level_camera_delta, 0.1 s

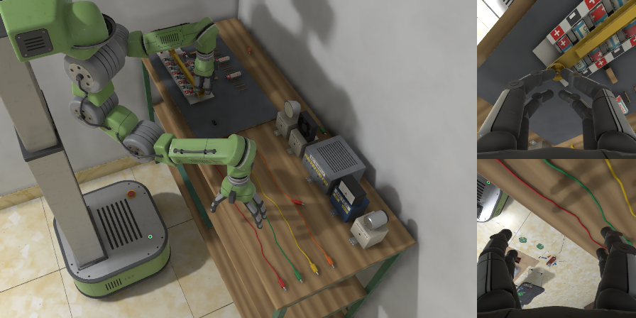R 69 1114 680, 6 99 -10, 92 -9 -38, 126, tips 18 -74 147, 18 74 147, -18 74 147, -18 -74 147. L -55 1134 1225, 0 100 0, 22 0 98, 6, tips 19 13 147, 18 -9 146, -18 -12 146, -18 11 147. Base. Camera 1206, 5 78 62, 100 -6 0

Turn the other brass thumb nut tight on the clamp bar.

R501501500500500500500 L495509491500565499504t499496499i500493504m500500501r500500500 B500500500
